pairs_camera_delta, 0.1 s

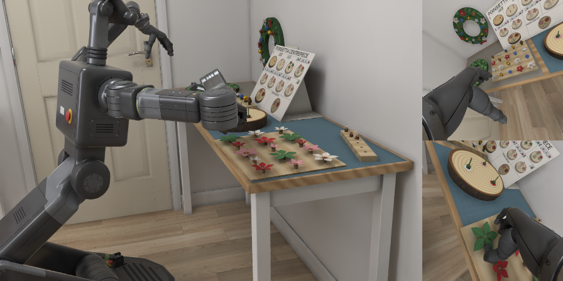R 72 -32 1588, 6 95 31, 62 -28 74, 35, tips 16 12 112, 15 82 113, 6 43 74, -10 40 66, -21 39 60. L -231 -386 2022, 5 95 30, -85 20 -48, 96, tips 15 12 123, 21 -106 124, 4 -106 125, -13 -107 122, -28 -104 102. Base. Camera 501, -5 -95 -30

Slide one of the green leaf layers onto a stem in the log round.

R: position x=+4 y=+6 z=-7 rotation rx=-0.3 ry=+0.1 rz=+0.3 thumb thumb_x=+0 thumb_y=+0 thumb_z=+0 index index_x=+0 index_y=+0 index_z=+0 middle middle_x=+0 middle_y=+0 middle_z=-1 ring ring_x=+0 ring_y=+0 ring_z=+0 little little_x=+0 little_y=+0 little_z=+0 | L: position x=+1 y=+0 z=+1 | base forward=+0 left=+0 turn_left=+0.0
